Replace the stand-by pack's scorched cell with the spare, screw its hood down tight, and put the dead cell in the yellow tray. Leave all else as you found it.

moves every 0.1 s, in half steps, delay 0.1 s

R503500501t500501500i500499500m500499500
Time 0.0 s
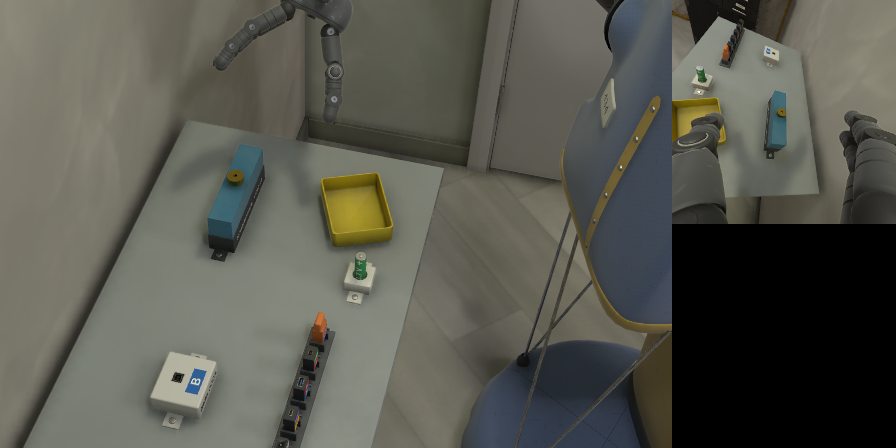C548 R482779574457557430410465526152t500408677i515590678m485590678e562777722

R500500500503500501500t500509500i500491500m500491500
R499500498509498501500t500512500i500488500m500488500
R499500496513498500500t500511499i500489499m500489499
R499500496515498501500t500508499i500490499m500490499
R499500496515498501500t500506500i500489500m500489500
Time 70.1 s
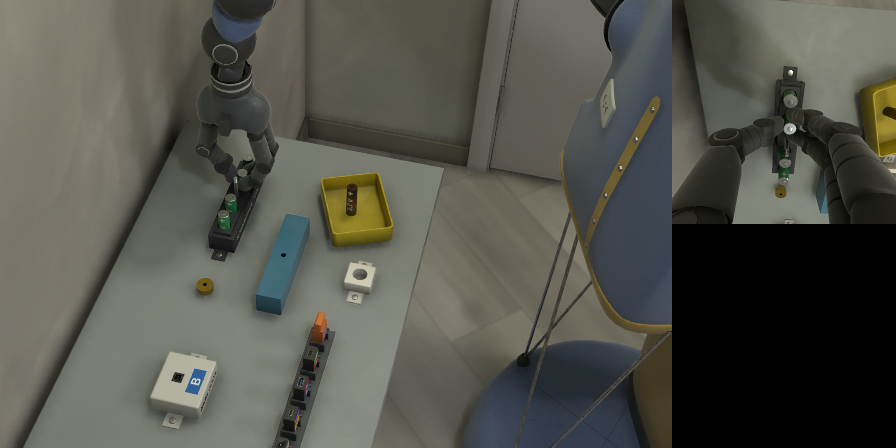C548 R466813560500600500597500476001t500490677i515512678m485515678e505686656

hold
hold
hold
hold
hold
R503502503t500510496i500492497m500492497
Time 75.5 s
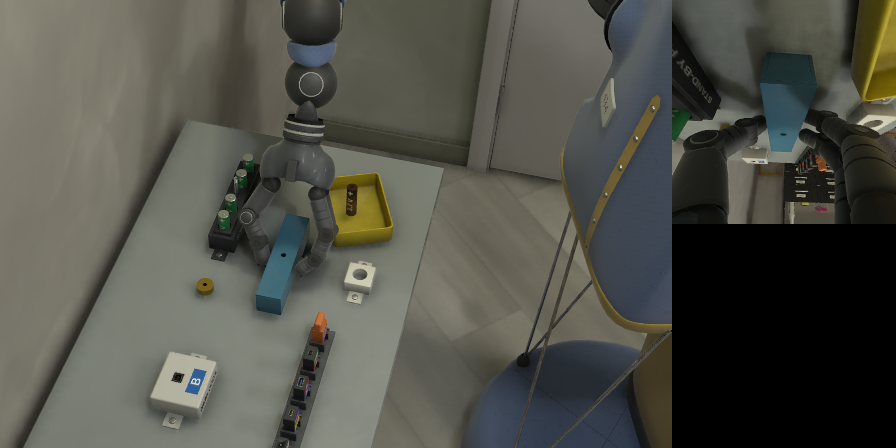C548 R486820523486580442597500476039t500468677i515529678m485531678e507719679

Rt500505500i500494500m500495500
Rt500500499i500499499m500495500
Rt500502499i500497499m500499500
Rt500506498i500495498m500498499
Rt500510498i500493498m500497499
R503492501i500492498m500495498
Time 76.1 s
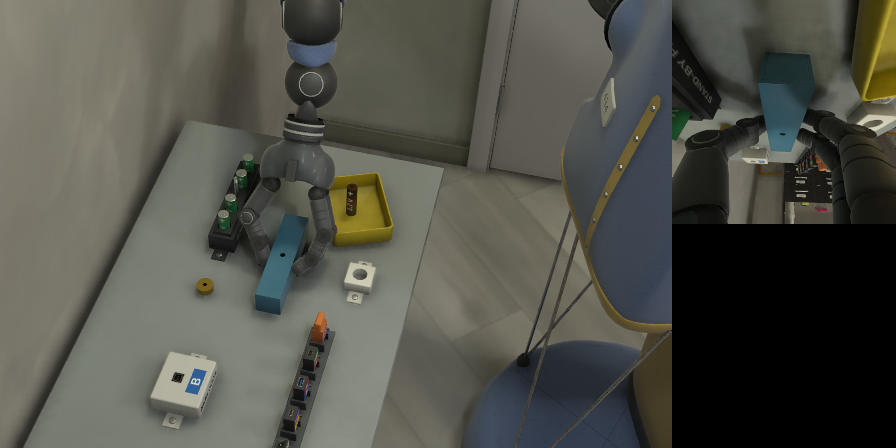C548 R486820523486580442597500476035t500469677i515527678m485527678e507719679

R503480501
R501460502
R501442502e508466498
R501424504e515452499
R498412507e519454506
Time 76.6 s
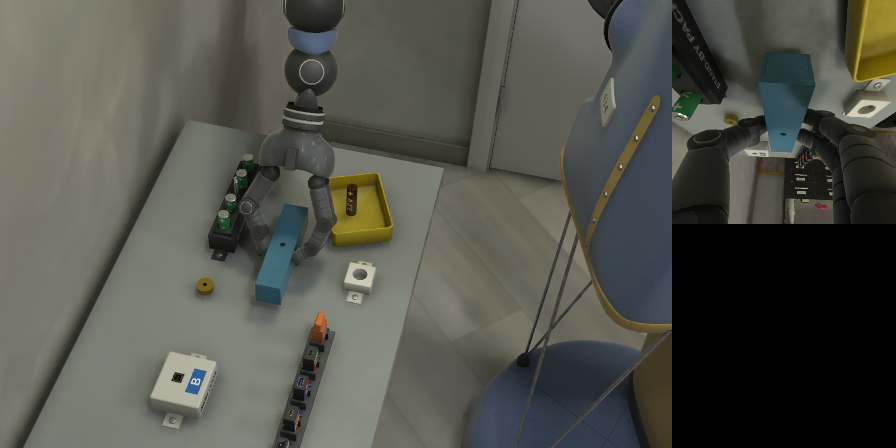C548 R485813524486580442597500476034t500471677i515526678m485527678e509715679

R487420525e527466519
R472442551e536488539
R460466570e542506552
R453488581e540518552
R451498581e536524547
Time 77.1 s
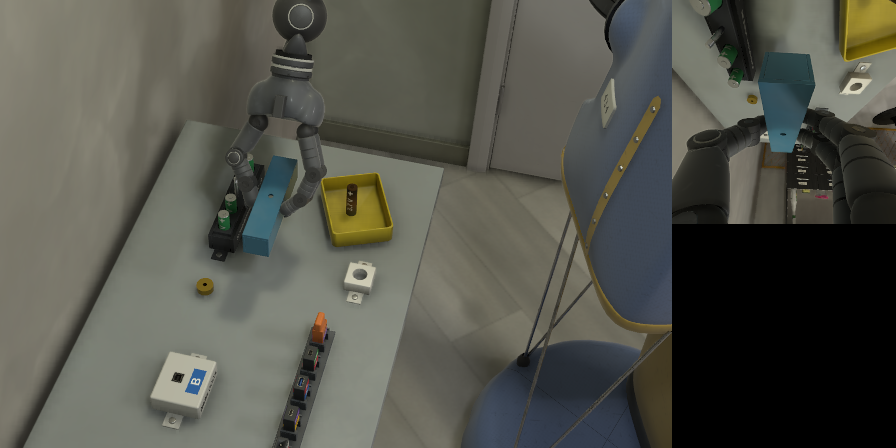C548 R480796533486580442597500476034t500471677i515526678m485527678e519707689

R453500581e535520543
R460508572500502500500e528522533
R468520557e515522520
R482536535
R492542515
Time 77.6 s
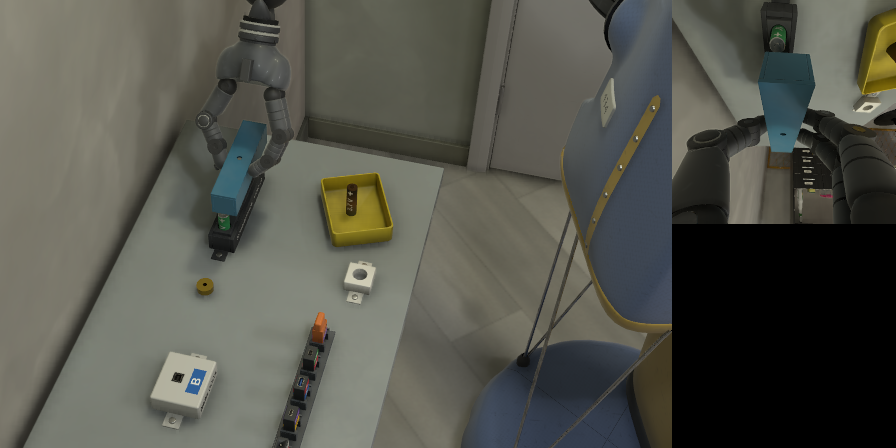C548 R468798552486580441597499476034t500471677i515526678m485527678e529712701

R499544504
R503540501
R503528503
R503512503
hold
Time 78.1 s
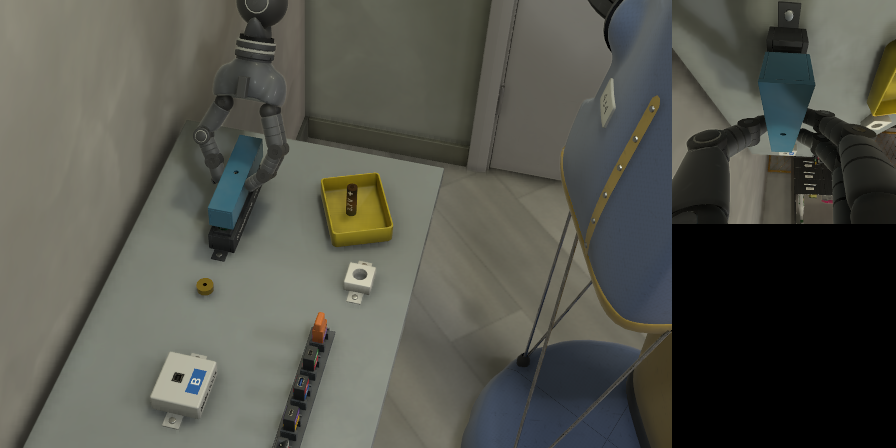C548 R467808553486580442597500476034t500471677i515526678m485527678e528718701

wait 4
R503498501
hold
hold
hold
R500500500
R498502501
R498504501500502500500
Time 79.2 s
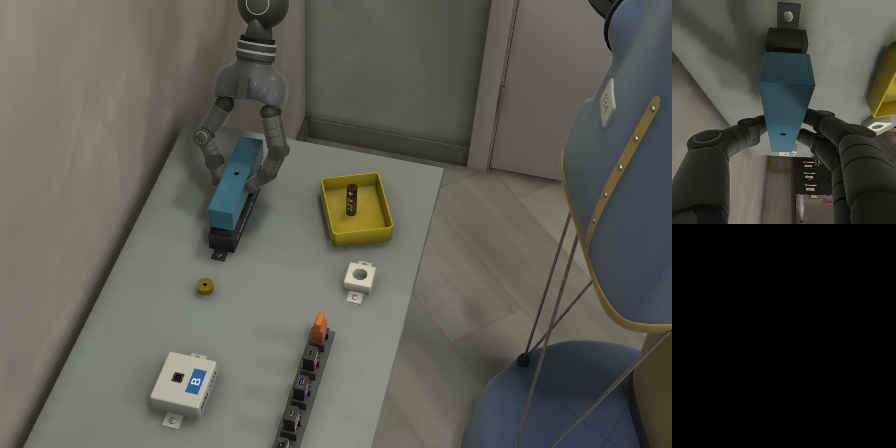C548 R467808553486580442597500476034t500471677i515526678m485527678e528718701

R501508502
R503510501
R503510503e488504489
R503508501e488502489
R503508501e488506489
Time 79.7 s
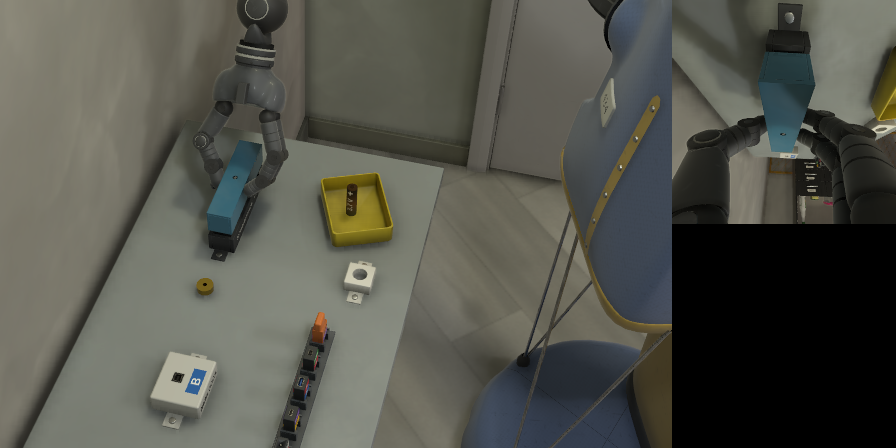C548 R466810553485580442597500475034t500471677i515526678m485527678e527718701

R503510501e489508493
R501510504
R501510504
R503510501
R503500501
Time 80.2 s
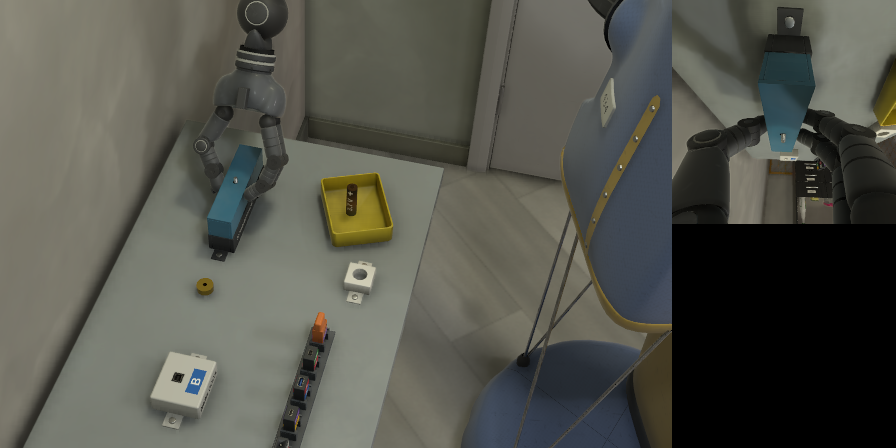C548 R466813553485580442597500475034t500471677i515526678m485527678e527719701

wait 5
Ri500494499m500496499
Rt500503499i500497499m500498499
Rt500499500i500501500m500501500
R503496501t500498500i500502500m500502500
R503486501t500497500i500503500m500503500
R503474501t500496500i500504500m500504500
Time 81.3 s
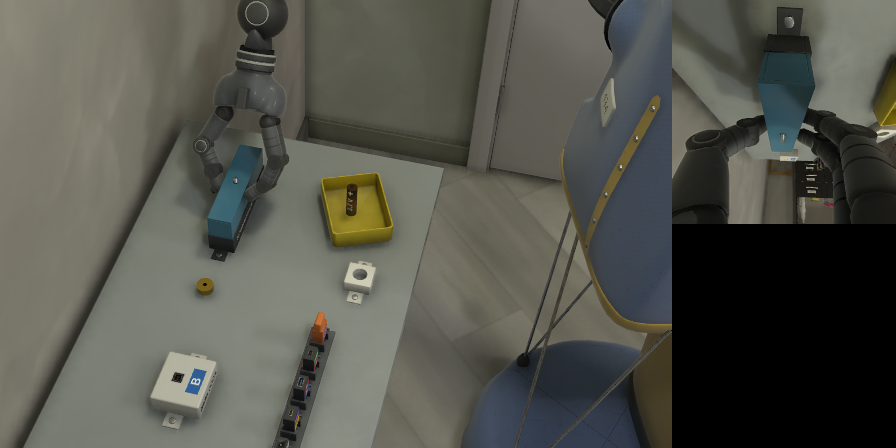C548 R466812553485580442597500475037t500469677i515528678m485528678e527719701

R501464502t500496500i500506500m500504500
R500454500501496502500
R499442490509484510500e481454468
R497440478521468518500
R489456453528454522500
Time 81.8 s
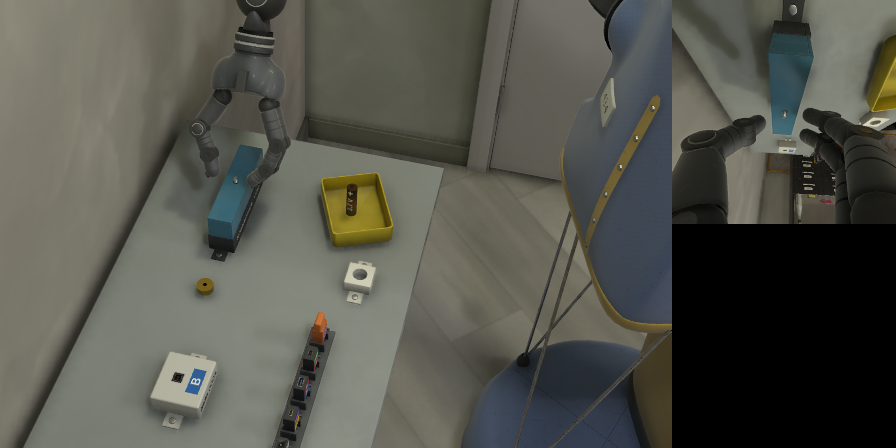C548 R466804553485580442597501477046t500464677i515534679m485533678e527713700

R485478433531448524500m500501501
R482492424533444523500e416422359
R482496424532442521500m500501500e424424350
R482496424531440519500e431432346
R484498425531440517500e440440343
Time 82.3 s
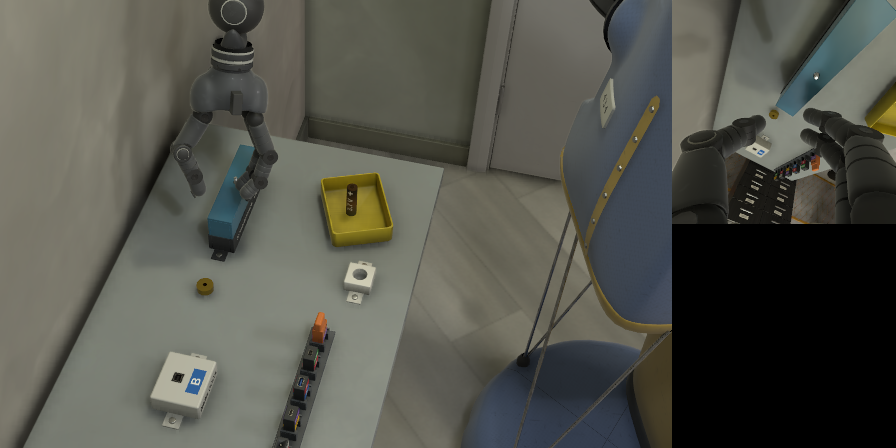C548 R462796536491592461593522530048t500464677i515534679m485534678e511692671

R482498426530440513500e450446340
R483504428528440510500e459454335
R485520433528438508500e466464337
R488536443525436507500e469480340
R493554465524438503500e473496357
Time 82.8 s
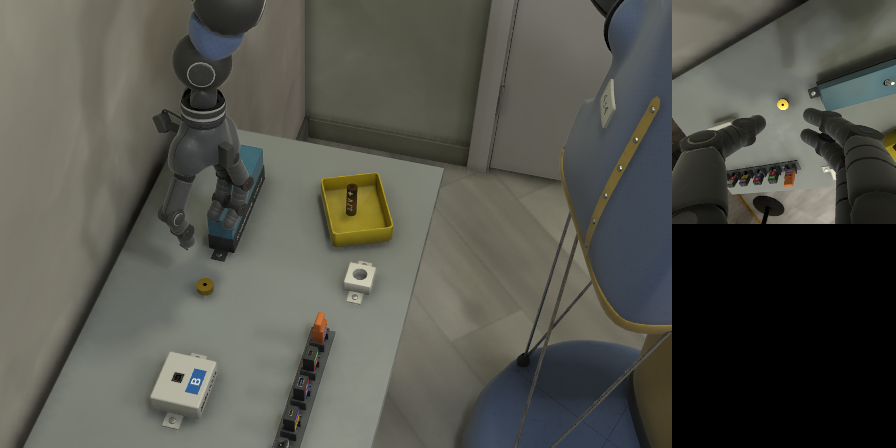C548 R457798517496599484558515580048t500464677i515534679m485534678e500677630

R497564484523442499500
R501556496516460499500
R503540501508478499500
R501520504
hold
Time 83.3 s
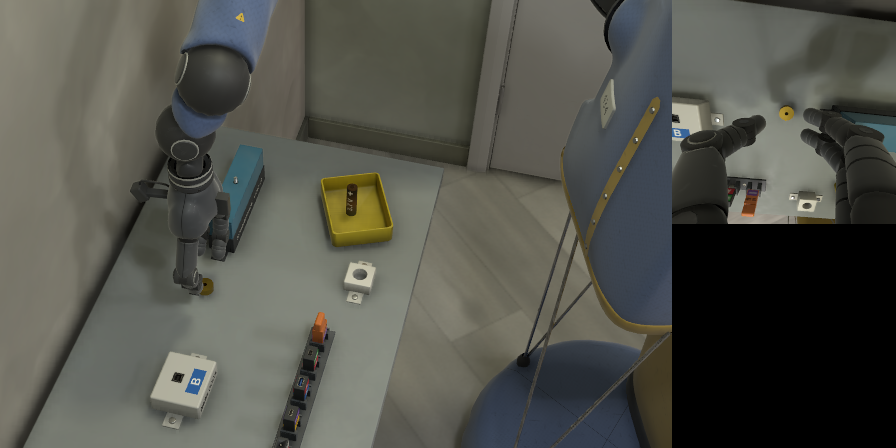C548 R456812512501600500520500598048t500464677i515534679m485534678e496676606

hold
hold
R504518501t500506500i500494500m500495500
R505536503
R504544505t500506500i500494500m500495500
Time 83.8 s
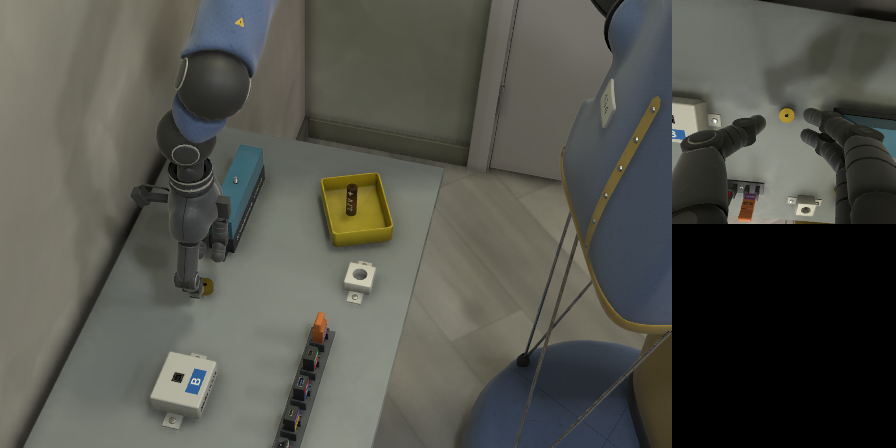C548 R456814512500600500518500598045t500465677i515533679m485533678e496678605

R501536504t500506500i500494500m500495500
R503520501t500506500i500494500m500495500
R503506501t500506500i500494500m500495500
Rt500506500i500494500m500495500
Rt500506500i500494500m500495500
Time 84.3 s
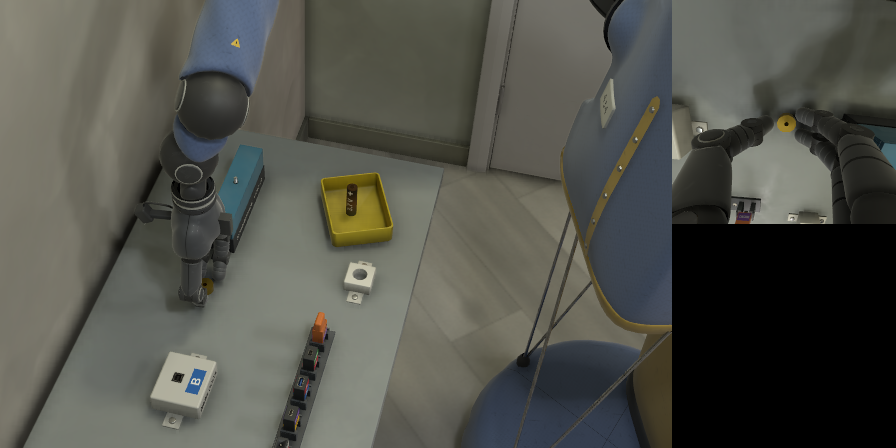C548 R456822512500600500518500598026t500476677i515524679m485525678e493682604

Rt500506500i500494500m500495500
Rt500502499i500494499m500495500
Rt500500499i500499499m500495500
Rm500495500
Rt500501500m500499500
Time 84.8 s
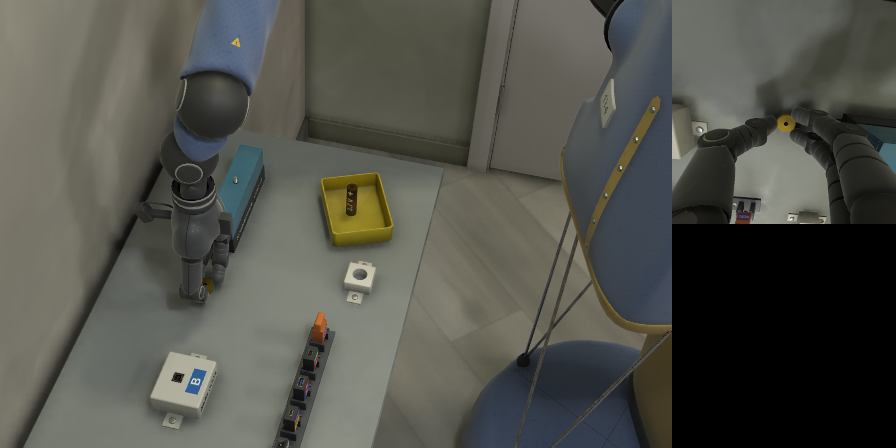C548 R456822512500600500518500598017t500479677i515519679m485519678e493682604

Rt500505499i500495499m500499499
Rt500508497i500493498m500497498
Ri500493498m500495498
R503498501t500507497i500493498
R503486501
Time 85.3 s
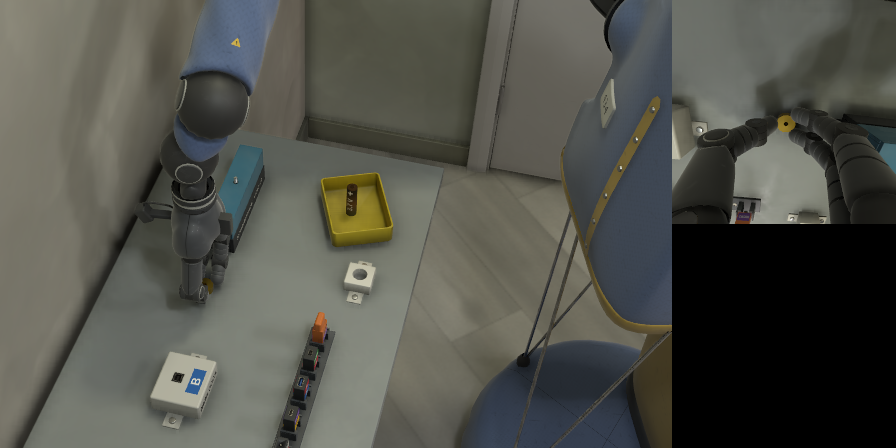C548 R456822512500600500518500598015t500481676i515518678m485517678e493682604

R503472501500496500500t500507498
R503452503501484502500
R503436503500468500500m500495498e522460484
R501420504500448500500t500508497i500492497e532444483
R502414508500436500500e537440486
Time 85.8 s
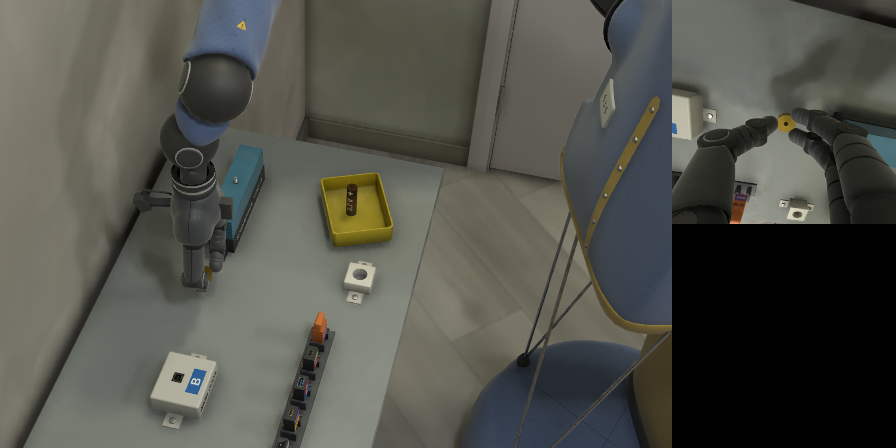C548 R456815512500600500510500600015t500481676i515518678m485517678e497675605

R509422529500430500500t500509496i500491497m500494498e539442502
R515440554500428500500t500510496e534452527
R518464576500428500500e517484558
R522486587499430498500e511498566
R523500591499430498500e517494558
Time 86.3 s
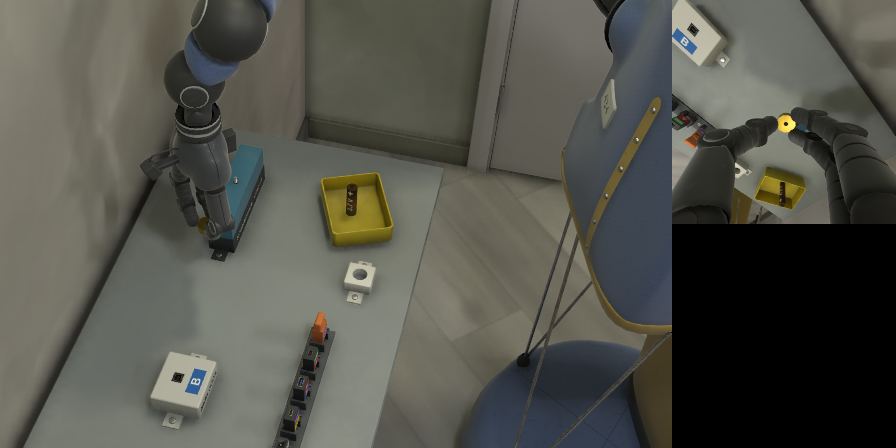C548 R459796522499600500446499584014t500481676i515518678m485517677e508660613

R525498589500430500500
R527498588502430499500
R525500584502432499500
R521504571500444500500
R515510554500458500500
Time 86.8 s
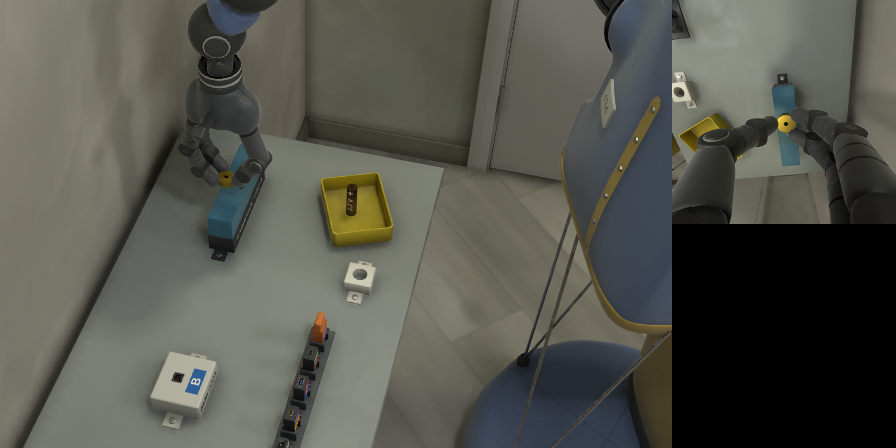C548 R465796545500600500406500534014t500481676i515518678m485517677e517655631

R508520531502476499500
R505526515502492499500
R504518505
R503504503
hold
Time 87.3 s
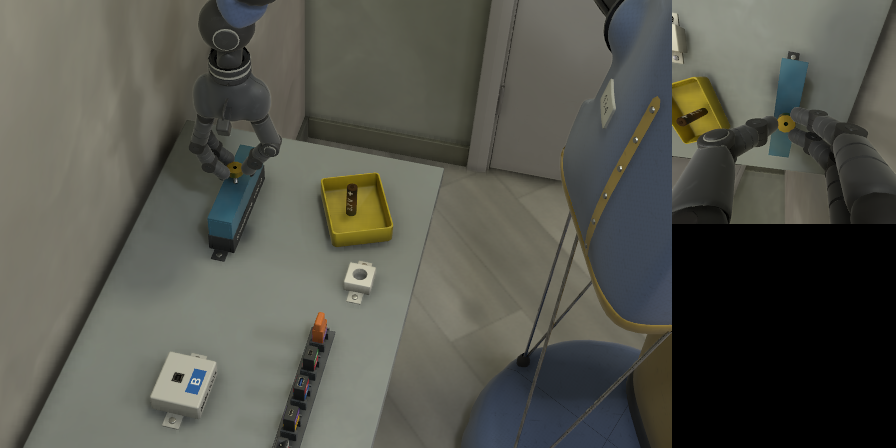C548 R467801553500600500401500515014t500481676i515518678m485517677e518655636

hold
R501500502
hold
R500502500
R502504499
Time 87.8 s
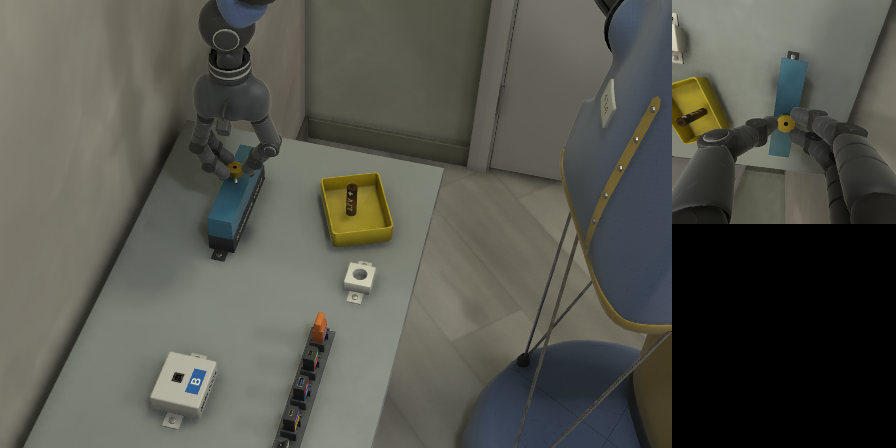C548 R467800553500600500401500515014t500481676i515518678m485517677e518655636

R503506501
R503508503
R503508503
R501508502
R501506502
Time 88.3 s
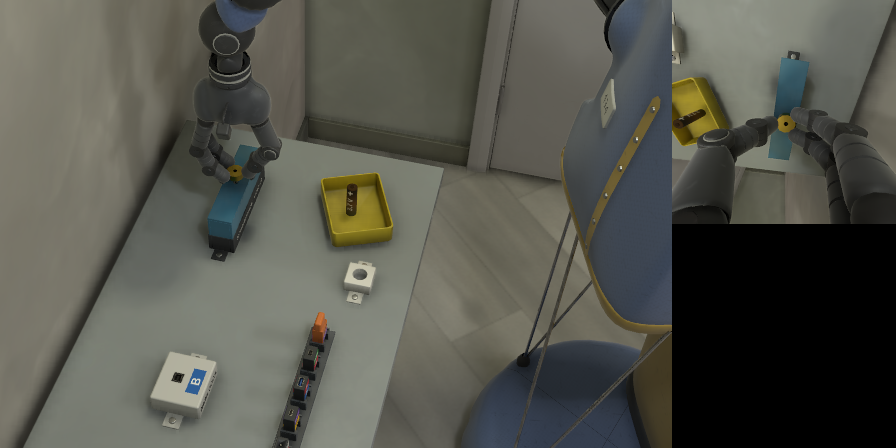C548 R467802553500600500401500515014t500481676i515518678m485517677e517656636

R503506501
R503506501e479524499
R501508502e475532506
R501508502e477532506
R503498501e491504484
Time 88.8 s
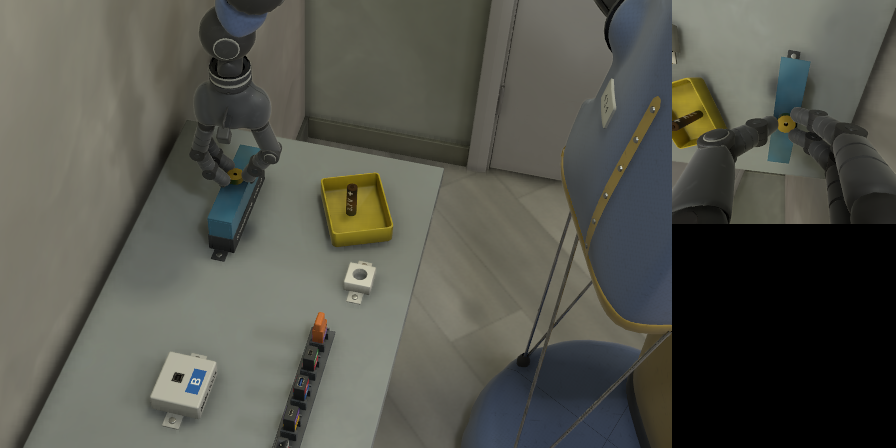C548 R467804553500600500401500515014t500481676i515518678m485517677e515659637

hold
R503500501
hold
hold
hold
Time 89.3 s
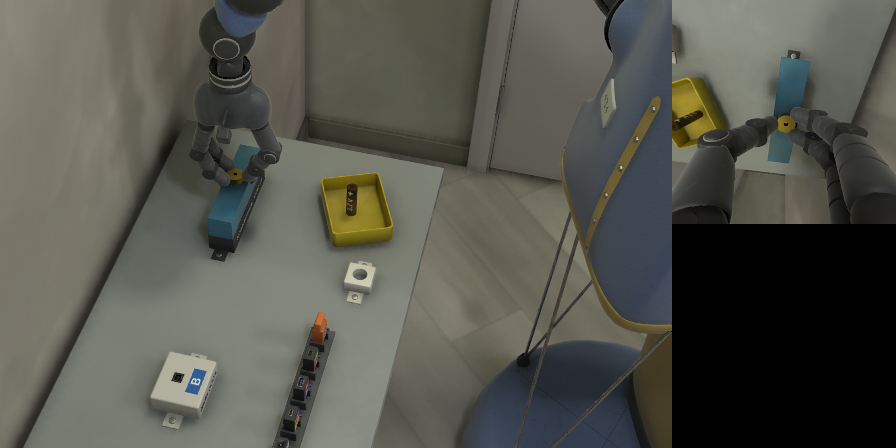C548 R467804553500600500401500515014t500481676i515518678m485517677e515659637

hold
R501502502500506500500e482520497
R502502499500540500500e462566531
R500502500500578500500e452590545
R501502502498598501500
R500502500500602500500
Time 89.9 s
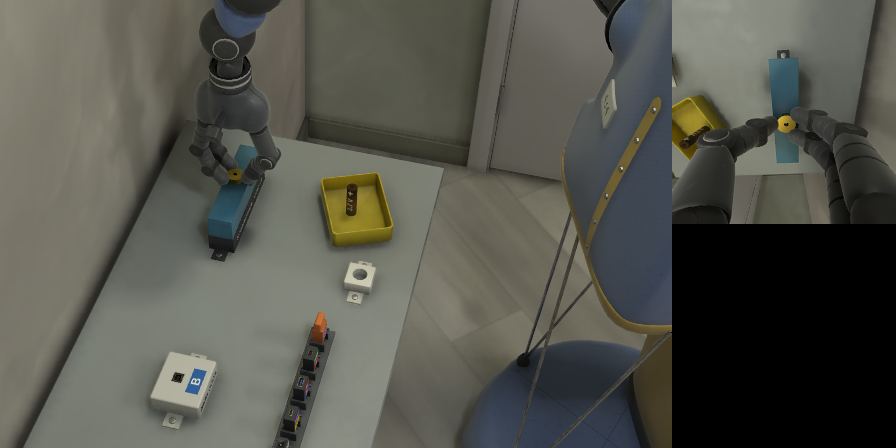C548 R467804552500600500410500543014t500481676i515517678m485516677e511668643

R500502500500602500500
R500502500500602500500e479532499
R501502502500602500500
R499502503500600500500
R499502504500600500500e480532498
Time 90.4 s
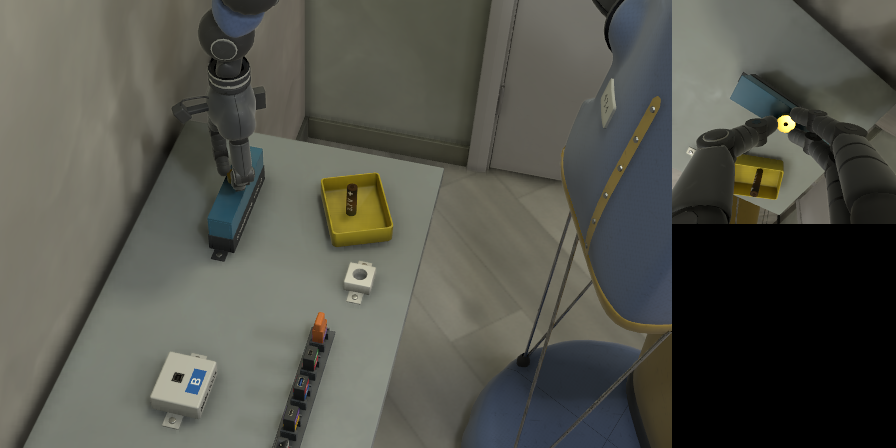C548 R466804552500600500480500598014t500481676i515517678m485516677e507676648

R499502504500602500500
R499502504502602499500e482528495
R501502504500598500500e488514489
R502502506500594500500e490510489
R502502506500596500500
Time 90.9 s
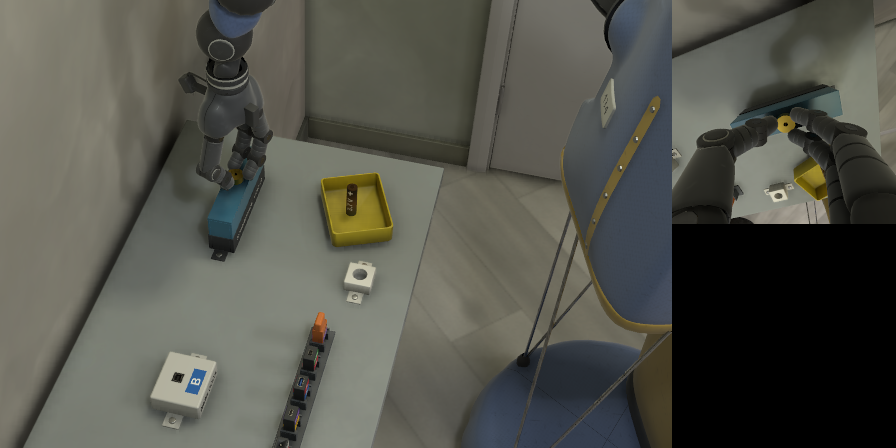C548 R466804552500600500565500576014t500481676i515517678m485516677e505681650

R502502506500598500500e484526495
R502502506500600500500
R502502506501602497500
R504502505499602498500e484528497
R504502505500600500500
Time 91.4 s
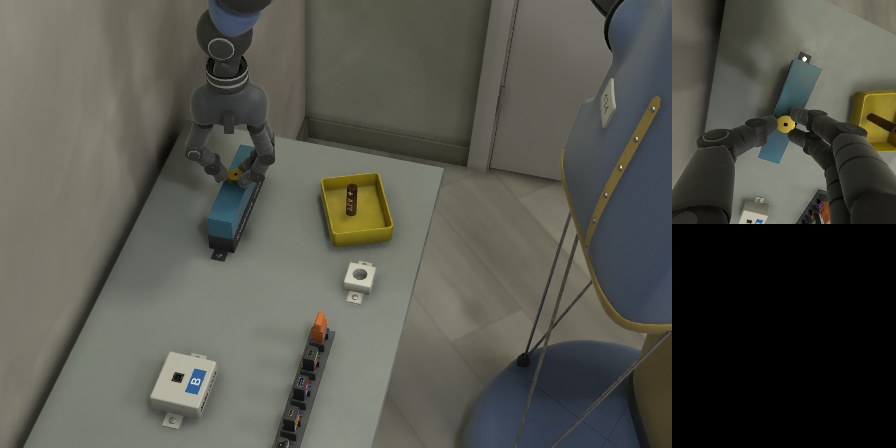C548 R465804552500600500600500496014t500481676i515517678m485516677e503686652

R504502507500600500500
R504502505500602500500e486528496
R506502504502602499500
R506502504501600497500e485524494
R506502504499598498500
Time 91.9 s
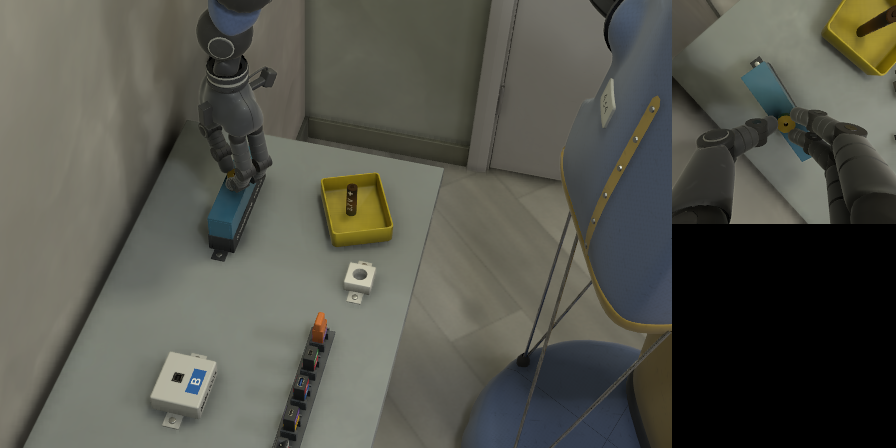C548 R466804553500600500557500418014t500481676i515517678m485516677e502691654

R506502504500596500500e487528498
R505502503500596500500
R505502503500596500500e487522494
R505502503500596500500
R504502501500594500500e490512489
